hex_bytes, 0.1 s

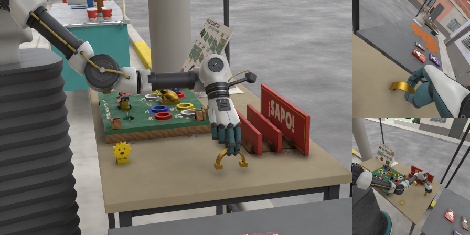R 123 530 1322, 0 100 0, 19 0 -98, 17, tips 15 30 124, 24 61 126, 6 62 125, -10 40 61, -21 39 55. Base. Camera 600, -1 31 95, 100 4 0

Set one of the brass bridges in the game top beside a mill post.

7B67A972F800802775FB48008008008008008008008008008008008007FD8017F1800800800
